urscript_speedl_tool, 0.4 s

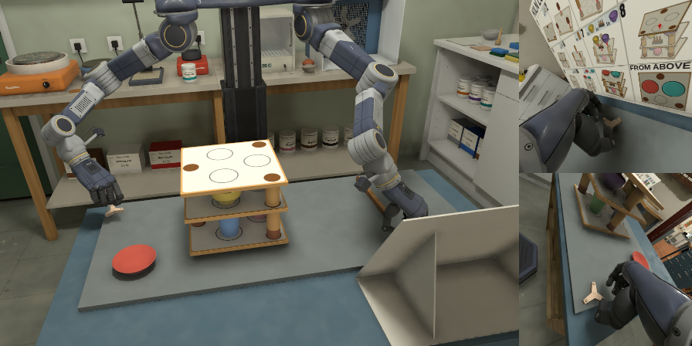R -442 605 943, 0 100 0, 86 0 -51, 16, tips 17 26 106, 18 69 107, 6 44 74, -10 41 66, -21 39 59. L 320 605 758, 0 100 0, -85 0 52, 16, tips 17 -25 106, 17 -69 108, 6 -43 74, -10 -40 66, -21 -39 59. Base. Camera 649, -2 48 88, 100 3 0

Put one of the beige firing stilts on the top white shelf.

speedl(in_tool([0.001, 0.001, 0.076, 0.00, 0.00, 0.00]), a=5) # right
rq_move(213) # right
set_thumb([0.000, 0.000, 0.000]) # right
set_index([0.000, 0.000, 0.000]) # right
set_middle([0.000, 0.000, 0.000]) # right
set_ring([0.000, 0.000, 0.000]) # right
set_little([0.000, 0.000, 0.000]) # right
speedl(in_tool([0.000, 0.001, 0.072, 0.01, 0.02, 0.00]), a=5) # left
rq_move(213) # left
set_thumb([0.000, 0.000, 0.000]) # left
set_index([0.000, 0.000, 0.000]) # left
set_middle([0.000, 0.000, 0.000]) # left
set_ring([0.000, 0.000, 0.000]) # left
set_little([0.000, 0.000, 0.000]) # left
set_base([0.000, 0.000, 0.000])
